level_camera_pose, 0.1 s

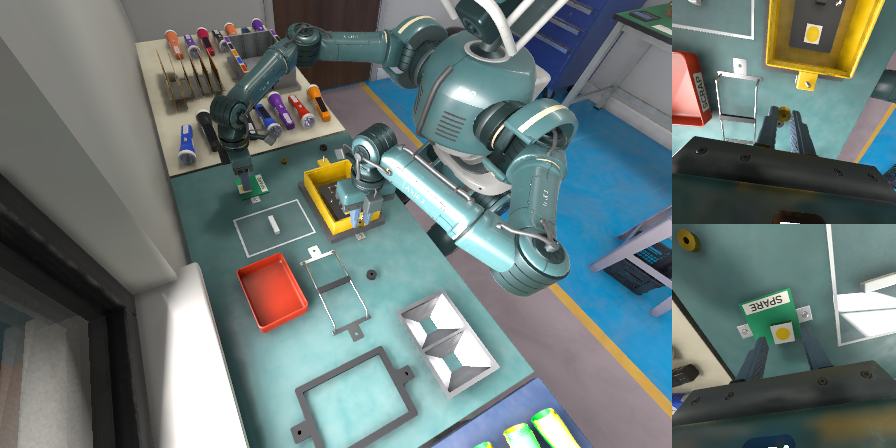R -215 637 616, -1 100 1, 38 1 -93, 47. L 85 563 434, 0 100 0, 93 0 37, 18. Base. Camera 690, 4 80 60, 100 -5 0
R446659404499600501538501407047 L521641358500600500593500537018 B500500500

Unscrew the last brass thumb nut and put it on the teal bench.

L526641347500600500593500537000
